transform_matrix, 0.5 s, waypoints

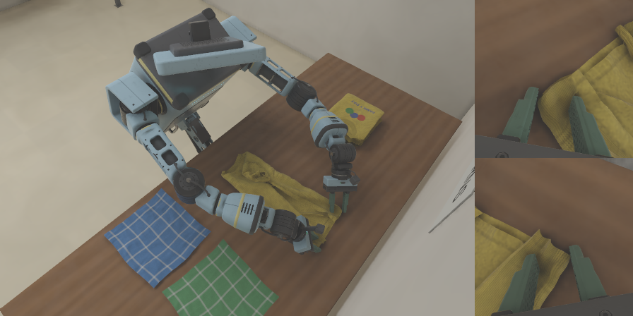R 782 -100 800, 46 46 -76, 71 -71 0, 35. L 766 69 799, 45 -47 -76, -71 -71 2, 35. Base. Camera 879 -669 1903, -39 47 -79, 74 67 4
right matrix: 0.539 0.708 0.457 0.782 0.537 -0.706 0.461 -0.100 0.649 -0.003 -0.761 0.800; gripper: 0.035
left matrix: 0.546 -0.709 0.447 0.766 -0.533 -0.705 -0.468 0.069 0.647 0.017 -0.762 0.799; gripper: 0.035
base: 0.000 0.000 0.000

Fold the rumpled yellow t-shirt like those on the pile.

right matrix: 0.543 0.707 0.452 0.776 0.538 -0.707 0.459 -0.090 0.644 -0.006 -0.765 0.795; gripper: 0.011
left matrix: 0.542 -0.713 0.446 0.758 -0.543 -0.701 -0.462 0.060 0.642 0.009 -0.767 0.795; gripper: 0.011
